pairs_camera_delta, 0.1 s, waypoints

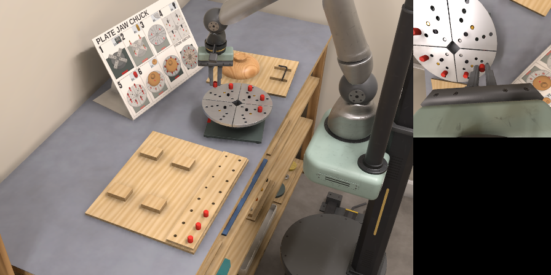R 28 -185 1868, 0 76 65, -100 -1 1, 13. Base. Camera 1205, 0 -76 -65

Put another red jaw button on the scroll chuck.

position x=+1 y=+11 z=+9 rotation rx=+0.2 ry=+0.4 rz=+0.6 grip=-13 | base forward=+0 left=+1 turn_left=+0.0
